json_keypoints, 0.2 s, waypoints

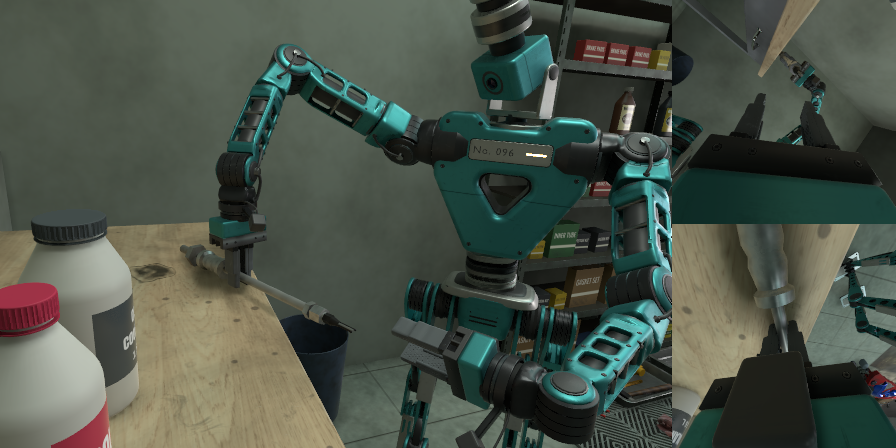R 408 -432 25, 1 3 -100, -93 38 0, 15. L 503 -75 44, -29 -96 -3, 47 -17 87, 50. Camera 1074 44 377, -88 -37 -28, -40 91 6
{"right": {"points": [405.9, -435.6, 144.9, 423.7, -438.3, 25.0, 391.6, -425.3, 25.0]}, "left": {"points": [538.1, 39.7, 48.1, 519.5, -81.1, 74.6, 486.9, -69.1, 13.7]}}

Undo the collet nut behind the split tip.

{"right": {"points": [397.2, -432.4, 148.9, 408.2, -431.8, 29.0, 389.2, -425.2, 29.0]}, "left": {"points": [533.7, 31.8, 46.0, 513.8, -88.5, 70.0, 483.9, -77.5, 14.2]}}
